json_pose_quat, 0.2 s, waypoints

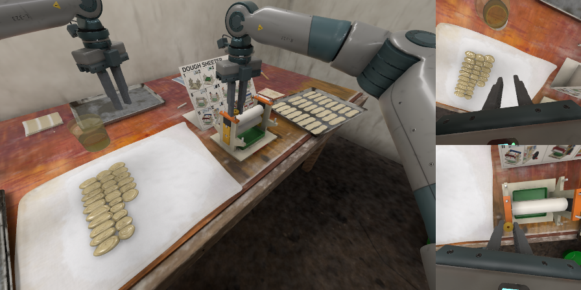R 662 -60 200, 0 0 -100, 44 -90 0, 25. L 649 312 239, 0 0 -100, 94 -34 0, 29. Base. Head 0 42. Camera 140 1 515, 74 0 -67, 0 -100 0
{"right": {"position": [0.662, -0.060, 0.200], "rotation": [0.002, -0.974, -0.226, 0.001], "gripper": 0.025}, "left": {"position": [0.649, 0.312, 0.239], "rotation": [0.001, 0.820, 0.573, -0.001], "gripper": 0.029}, "base": [0.000, 0.000, 0.000], "head": [-0.001, 0.732]}

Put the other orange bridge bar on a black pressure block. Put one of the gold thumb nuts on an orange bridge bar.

{"right": {"position": [0.661, -0.061, 0.201], "gripper": 0.000}, "left": {"position": [0.649, 0.311, 0.238]}, "head": [-0.003, 0.732]}
